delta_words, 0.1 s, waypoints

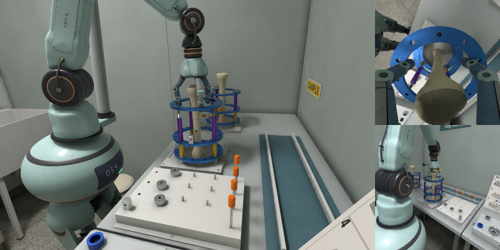R 19 163 697, 0 100 0, 96 0 -29, 105, tips 0 -59 147, 54 31 150, -53 31 150. Base. Camera 349, -2 33 94, 100 6 0

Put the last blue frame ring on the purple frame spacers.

R left 1 down 7 tipaway 0 open 37t500459486i546527474m455528473 B500500500
